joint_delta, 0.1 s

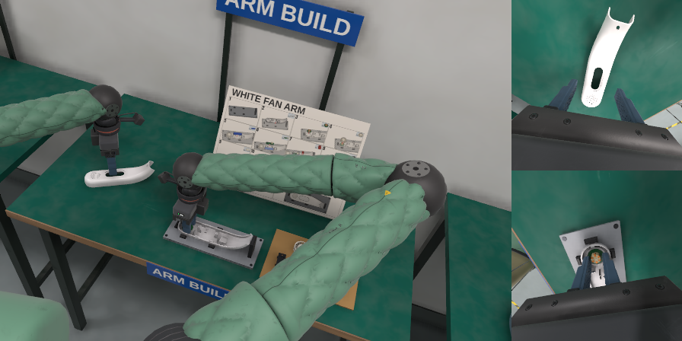R joints -46 106 32 131 88 -72 3, 548 -420 28, 0 0 -100, 74 -67 0, 21. L joints 93 -1 -97 72 95 -84 153, 804 -272 73, 0 0 -100, -99 16 0, 70. Torso joints 558. Base. Camera -143 -172 964, 61 -38 -69, -41 -90 13

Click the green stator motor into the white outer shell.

R500500500500500500500510 B500500500
